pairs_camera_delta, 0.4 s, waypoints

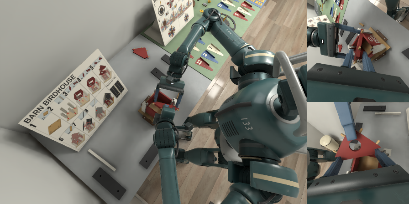R 62 5 710, -22 90 38, -97 -24 0, 96. L 54 38 655, 8 -37 92, -22 90 38, 28. Base. Camera 819, 10 -37 -92

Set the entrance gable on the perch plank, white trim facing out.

R: position x=+0 y=+0 z=+0 grip=-10 | L: position x=+0 y=+0 z=+0 grip=-28 | base forward=+0 left=+0 turn_left=+0.0
